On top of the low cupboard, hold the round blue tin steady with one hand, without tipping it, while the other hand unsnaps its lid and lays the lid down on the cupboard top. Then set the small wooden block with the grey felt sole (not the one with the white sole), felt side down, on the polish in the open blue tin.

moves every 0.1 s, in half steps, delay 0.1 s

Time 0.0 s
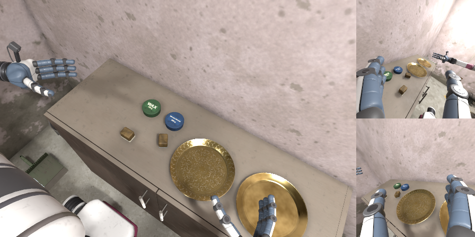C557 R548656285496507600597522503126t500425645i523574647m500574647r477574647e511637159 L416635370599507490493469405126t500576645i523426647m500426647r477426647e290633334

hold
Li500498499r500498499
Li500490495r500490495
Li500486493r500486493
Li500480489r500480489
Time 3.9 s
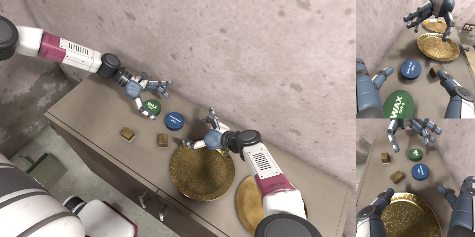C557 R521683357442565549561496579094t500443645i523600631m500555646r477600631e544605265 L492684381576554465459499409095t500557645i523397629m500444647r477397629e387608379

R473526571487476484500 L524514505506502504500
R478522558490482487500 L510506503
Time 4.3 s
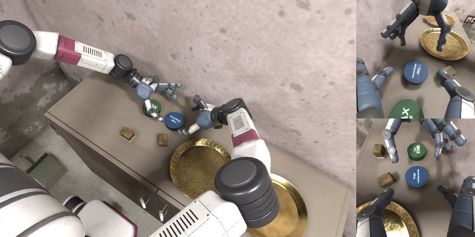C557 R516689370442574534548497588094t500443645i523600631m500555646r477600631e535608281 L496687382574557465457501410095t500557645i523397629m500444647r477397629e392609378

R496504512498496496500
hold
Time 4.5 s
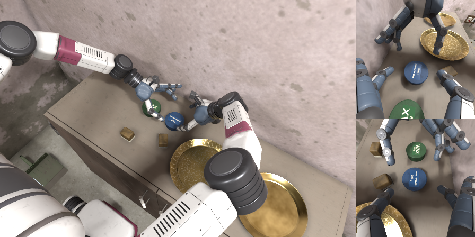C557 R515690373443577530544497590094t500443645i523600631m500555646r477600631e531610286 L496687382575557466458501409095t500557645i523397629m500444647r477397629e392609378

R500500500
hold
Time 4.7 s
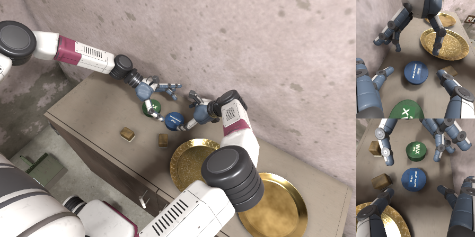C557 R515690373443577530544498590094t500443645i523600631m500555646r477600631e531610287 L496687382575557466458501409095t500557645i523397629m500444647r477397629e392609378

hold
hold
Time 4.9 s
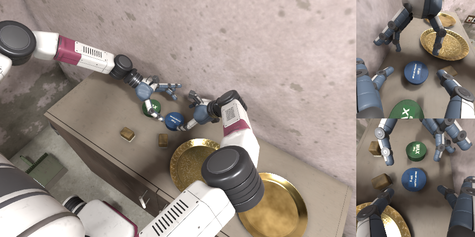C557 R515690373443577530544497590094t500443645i523600631m500555646r477600631e531610286 L496687382575557466458501409095t500557645i523397629m500444647r477397629e392609378

R496506502 L500504500
R491516504 L502510499
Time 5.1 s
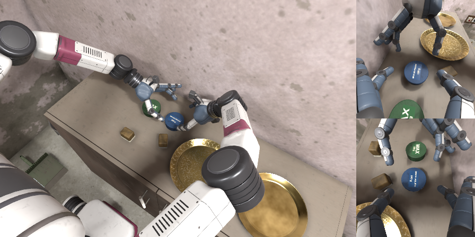C557 R515690373444577530544497590094t500443645i523600631m500555646r477600631e531610286 L496687382575557466458501409095t500557645i523397629m500444647r477397629e392609378

R481530508 L503522497
R476542510 L504530494
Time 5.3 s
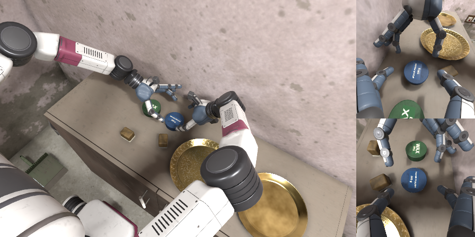C557 R514692374443577530544497590094t500443645i523600631m500555646r477600631e531611287 L497689382575557466458501409095t500557645i523397629m500444647r477397629e392610378

R473548509 L506534493
R473546509 L507532495
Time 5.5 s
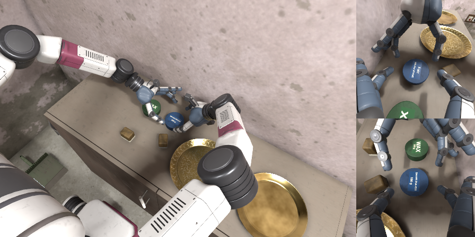C557 R510698375443577530544497590094t500443645i523600631m500555646r477600631e529615289 L497693381575557466458501409095t500557645i523397629m500444647r477397629e393614378

R479540506 L504526494
R487532505 L501516497
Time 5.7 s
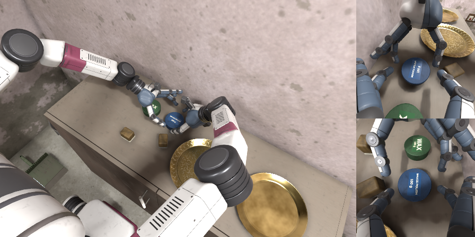C557 R508703376443577530544498590094t500443645i523600631m500555646r477600631e528618291 L498696381575557466457501409095t500557645i523397629m500444647r477397629e394616377

R496522502 L500508500
R500516500 L500504500
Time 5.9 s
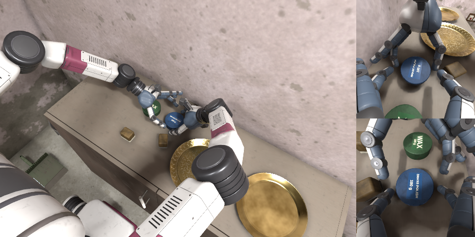C557 R507705376443577530544497590094t500443645i523600631m500555646r477600631e527619291 L498697381575557466458501409095t500557645i523397629m500444647r477397629e394617377

hold
R500502500
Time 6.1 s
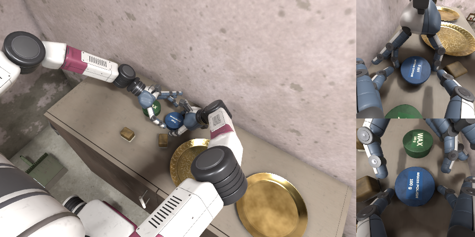C557 R507706376443577530544497590094t500443645i523600631m500555646r477600631e527621292 L498697381575557466458501409095t500557645i523397629m500444647r477397629e394617377

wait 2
R500508500
R500512500t500499500
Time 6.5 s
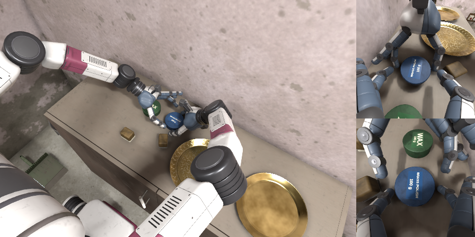C557 R507706376443577530544498590094t500443645i523600631m500555646r477600631e527621292 L498697381575557466458501409095t500557645i523397629m500444647r477397629e394617377

hold
hold
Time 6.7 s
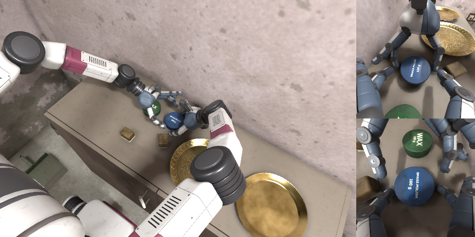C557 R507706376443577530544498590095t500443645i523600631m500555646r477600631e526621292 L498697381575557466458501409095t500557645i523397629m500444647r477397629e394617377

R499506498t500505500i500502498m500495500r500502498
R499500498t500506500m500494500
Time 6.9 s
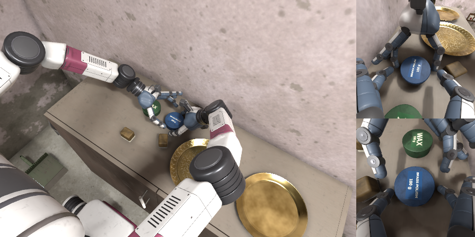C557 R507706376443577529544499590094t500443645i523600631m500555646r477600631e526621292 L498697381575557466458501409095t500557645i523397629m500444647r477397629e394618377

R500498500
Rm500494500 L504502498
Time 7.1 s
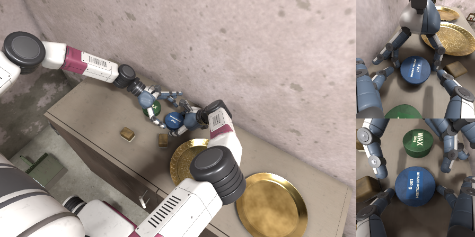C557 R507706376443577529544499590088t500445644i523600632m500551646r477600632e527621292 L498697381575557466458501409095t500557645i523397629m500444647r477397629e394617377

Ri500503497m500494500r500503497 L509512494
Rt500503500m500494500 L514522492t500495500m500504500
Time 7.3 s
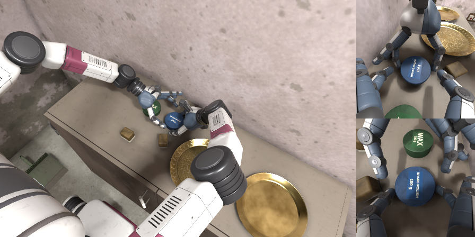C557 R507706376443577530544498590085t500447645i523599632m500549646r477599632e527621292 L498697381575557466458501409095t500557645i523397629m500444647r477397629e394618377

Rt500503500m500494500 L515526489t500494500m500505500
Rt500504500m500495500 L515524489m500505500
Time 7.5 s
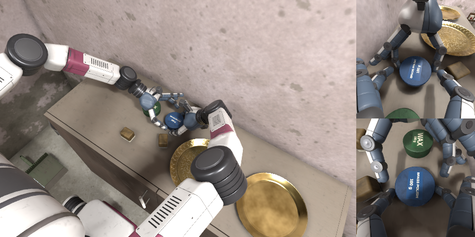C557 R507706376443577530544498590080t500448645i523599632m500545646r477599632e527621292 L499700380574557466458501409094t500556645i523397629m500445647r477397629e396620377

Rt500505500m500495500 L510516494t500497500m500505500
Rt500505500m500495500 L506508498m500505500
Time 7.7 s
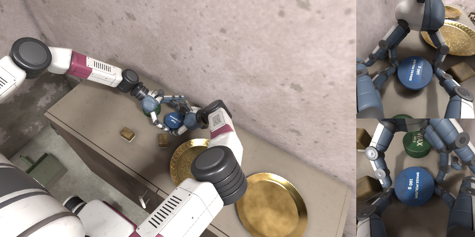C557 R507706376443577530544497590076t500449645i523599632m500543646r477599632e527621292 L501702379574557466457501409086t500552645i523397629m500448647r477397629e398622376

Rt500505500m500495500 Lt500499500m500505500
Rt500506500i500503497m500490499r500503497 Lt500498500m500505500
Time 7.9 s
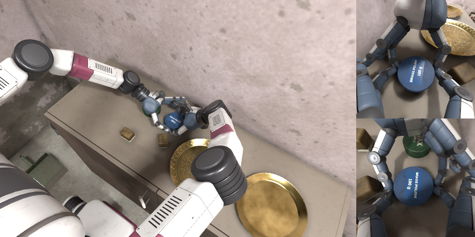C557 R507706376443577530544497590073t500451644i523599632m500541646r477599632e527620292 L502703378575557466458501409083t500552645i523397629m500451647r477397629e398623376

Rt500521499i500501499m500469493r500501499 Lt500497500m500505500
Rt500534494i500498502m500452482r500498502 Lt500496500m500505500
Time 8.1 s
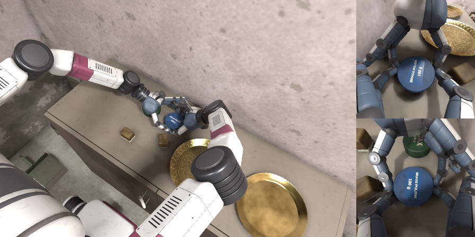C557 R507706376443577530544497590068t500453645i523597634m500538646r477597634e527621291 L502703378575557466458501409078t500550645i523397629m500455647r477397629e398623376

Rt500538492i500495504m500449479r500495504 Lt500494500m500510499
Rt500540490i500494504m500448477r500494504 Lt500480499i500503503m500531495r500503502
Ri500494504r500494504 Lt500466495i500506505m500549485r500506505
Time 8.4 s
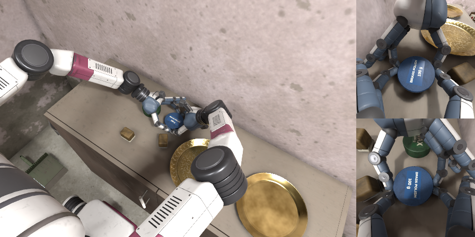C557 R507706376443577530544498590067t500453645i523595636m500538646r477595635e527621291 L502703378575557466458501409077t500550645i523397629m500455646r477397629e398623376

Ri500495504r500495504 Lt500462492i500508507m500553481r500508507
Ri500493504m500447477r500493504 Lt500460491m500555479r500507505
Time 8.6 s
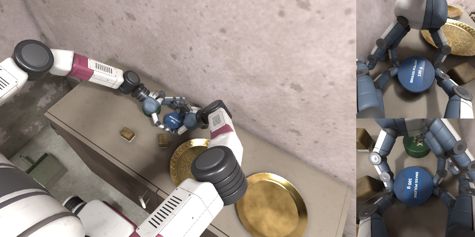C557 R507706376444577530544497590067t500454644i523591638m500538646r477593637e527620291 L502703378575557466458501409074t500548645i523401632m500457646r477403634e398623376

Li500506505r500505503
Li500507505r500504503
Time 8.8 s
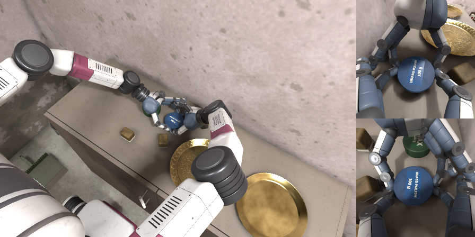C557 R507706376444577530544497590067t500454644i523587641m500538646r477592638e527620291 L502703378575557466458501409074t500547645i523404635m500456646r477408638e398623376

Ri500496502r500493504 Lt500462491i500506504r500506504
Ri500495502 Lr500507504
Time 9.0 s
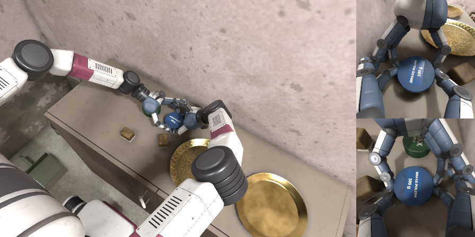C557 R507706376444577531544497590067t500454644i523584642m500538646r477591638e527620291 L502703378575557466458501409074t500547645i523407637m500456646r477409639e398623376

Lr500503502
Rt500538491i500497501r500493504 Li500503502r500502501
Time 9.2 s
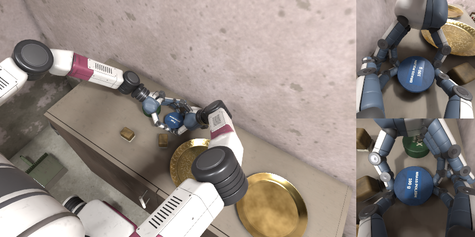C557 R507706376444577531544497589067t500454644i523579645m500538646r477590639e527620291 L502703378575557466458501409074t500547645i523410639m500456646r477414642e398623376

R498506501 Lr500502501
R498512501 L499498498504502498500r500502501
L501496497509502496500
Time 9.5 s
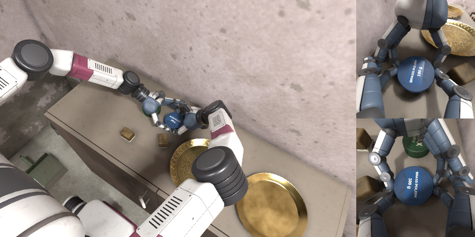C557 R507706376444577531545496589067t500454644i523578645m500538646r477589639e527621291 L502703378575557467458502409074t500547645i523410639m500456646r477416643e398623376

L501494497513502495500r500502501
L499492498
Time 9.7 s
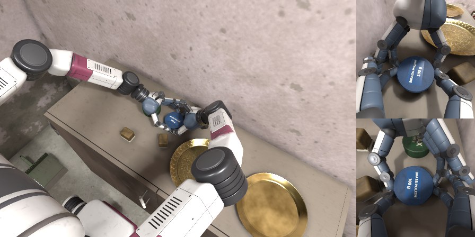C557 R507706376444577531544496589067t500454644i523577645m500538646r477589639e527621291 L502703378576557468458504409074t500547645i523410639m500456646r477416643e397623376

L500492500502502499500
L503486501493500503500
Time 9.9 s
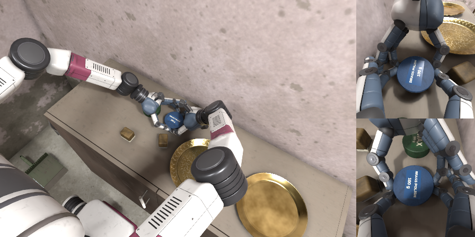C557 R507706376444577531544496590067t500454644i523577645m500538646r477589639e527621291 L501702378576557470458508410074t500547645i523412641m500456646r477417643e396622377

L503480501488500507500
L502472504490500506500
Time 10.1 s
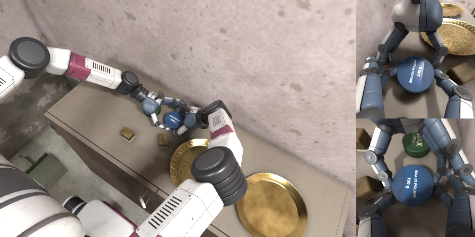C557 R507706376444577531544496590067t500454644i523577645m500538646r477589639e527621291 L502701378576557468458506410074t500547645i523413641m500456646r477418644e396621377

L502470504
R497512499 L501478502
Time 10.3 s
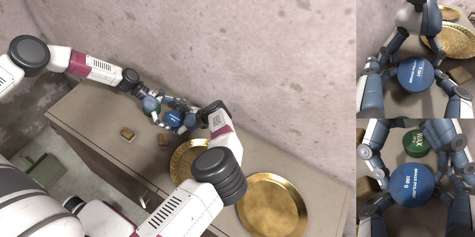C557 R507706376444577531544496590067t500454644i523578645m500538646r477589639e527621291 L502698378574558466458501409074t500547645i523414642m500456646r477418644e398618376

L501490502
L501498502
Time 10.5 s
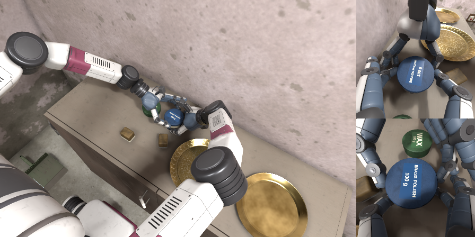C557 R507706376444577531545496589067t500454644i523579644m500538646r477589639e527621291 L502695378574558466458501409074t500547645i523414642m500456646r477418643e397616376

hold
hold
hold
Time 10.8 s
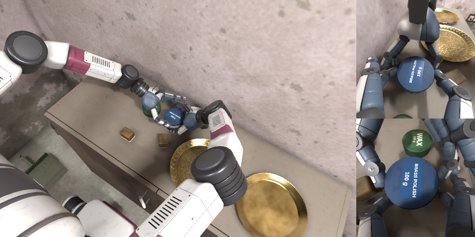C557 R507706376444577531544496590067t500454644i523579644m500538646r477589639e527621291 L502695378574558466458501409074t500547645i523415642m500456646r477418644e397616376

hold
L501502502
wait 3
R497508499t500533494i500498501m500454483r500493504 L490498508t500469495m500549485r500502501
R497504499t500528496m500461488 L476496514t500474496m500542489
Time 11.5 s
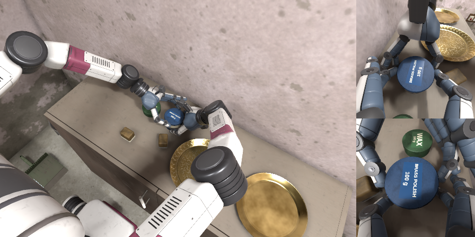C557 R507706376444577531544496590067t500454644i523579644m500538646r477589639e527620291 L501695378574558466458501409074t500547645i523415642m500456646r477418644e397616376

R497502499t500524497m500465490 L450490525t500477498m500537492
Rt500522498m500468492 L428488529501500502500t500480498m500534493
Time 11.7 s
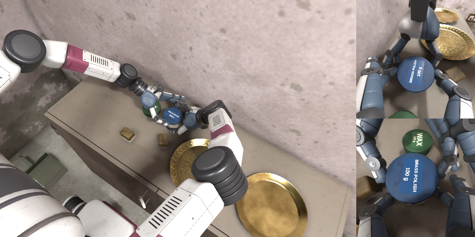C557 R507706376444577531544496590067t500454644i523578645m500539646r477589639e527620291 L499695380574558466458501409074t500547645i523415642m500456646r477419644e395615377

Rt500520498m500471493 L411488530506500509500t500481498m500531494
Rt500519498m500473494r500493504 L402494525511500515500t500482499m500529495
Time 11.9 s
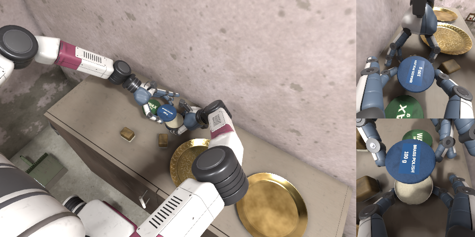C557 R507706376444577531544496590068t500453645i523577645m500539646r477589639e527620291 L492693383574558466458501409074t500548645i523415642m500456647r477419644e389613379

R499502498t500518499m500474495 L398500520513500521500t500483499m500527496
Rm500475495 L396504514514500523500t500484499m500526496
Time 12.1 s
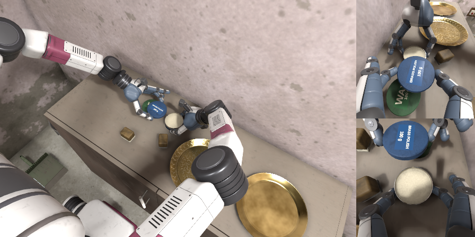C557 R507706376444577531544496590068t500453645i523577645m500539646r477588639e527620291 L481693385571563469458502409075t500548645i523415642m500456647r477419644e382607380

Rt500517498m500476495r500493504 L396506514514500524500
L399508513514500524500m500525496
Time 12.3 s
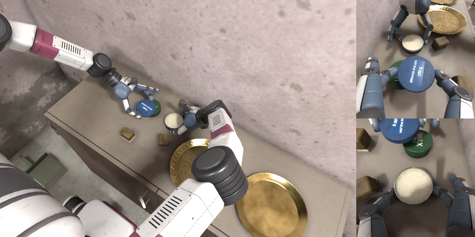C557 R507706376444577531544496590068t500453645i523577645m500539646r477588640e527620291 L470693387566570472458504409075t500548645i523415642m500456647r477419644e376600380

Rt500517499m500477496 L417514512513500521500t500484499
Rt500516499 L437522509509502516500
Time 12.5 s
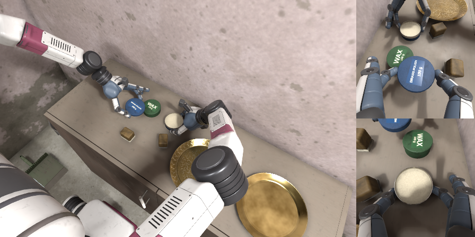C557 R507706376444577531544496590068t500453645i523577645m500539646r477588640e527620291 L459694389560576477458505409075t500548645i523415642m500456647r477419644e373594378

Rr500493504 L464538506505502511500t500485499m500524496
L486548503502500506500
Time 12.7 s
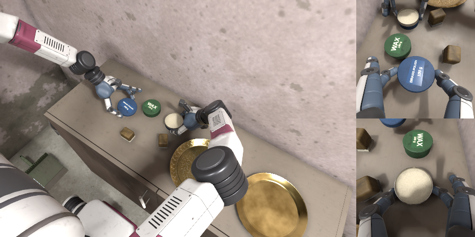C557 R507706376444577531544496590068t500453645i523577645m500539647r477587640e527620291 L451697390555581479457506410075t500548645i523415642m500456647r477419644e371592378

L498544501
L500532500
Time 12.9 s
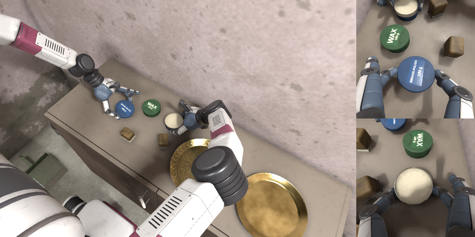C557 R507706376444577531544496590068t500453645i523577645m500539647r477587640e527620291 L450701390554582480457506410075t500548645i523415642m500456647r477419644e372594378

L500520500
L500510500
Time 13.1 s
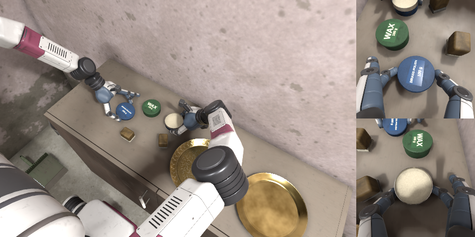C557 R507706376444577531544496590068t500453645i523577645m500539647r477587640e527620291 L450705390554582480457506410075t500548645i523414642m500456647r477419644e372596379

hold
hold
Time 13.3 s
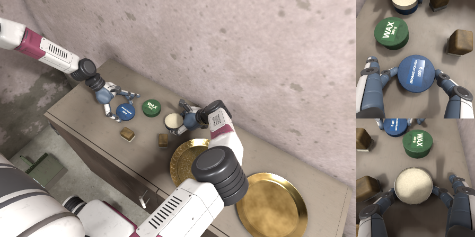C557 R507706376444577531544496590068t500453645i523577645m500539647r477587640e527620291 L450705390554582480457506410075t500549645i523414642m500456646r477419644e372597379

R500502500t500512499m500483497r500495503 L500504500t500488500m500518498
R500500500t500504500m500494500r500498501 L500502500t500496500i500499500m500506500
Rt500499500m500501500r500499500 Lt500501500m500499500
